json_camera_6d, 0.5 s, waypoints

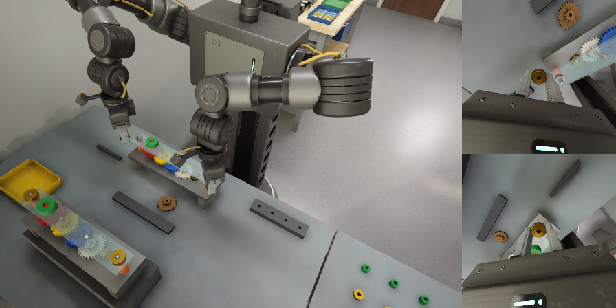R -321 -58 876, -7 68 73, -36 -70 62, 28. L -55 82 785, -6 68 73, -22 -72 66, 28. Base. Camera 774, 7 -68 -73
{"right": {"position": [-0.321, -0.058, 0.876], "rotation": [-0.928, 0.220, -0.300, -0.365, -0.696, 0.618], "gripper": 0.028}, "left": {"position": [-0.055, 0.082, 0.785], "rotation": [-0.974, 0.118, -0.196, -0.219, -0.720, 0.658], "gripper": 0.028}, "base": [0.000, 0.000, 0.000]}

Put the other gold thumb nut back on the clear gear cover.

{"right": {"position": [-0.289, -0.076, 0.897], "rotation": [-0.767, 0.429, -0.476, -0.637, -0.592, 0.493], "gripper": 0.000}, "left": {"position": [-0.058, 0.038, 0.814], "rotation": [-0.933, 0.220, -0.285, -0.354, -0.701, 0.619], "gripper": 0.000}, "base": [0.000, 0.000, 0.000]}
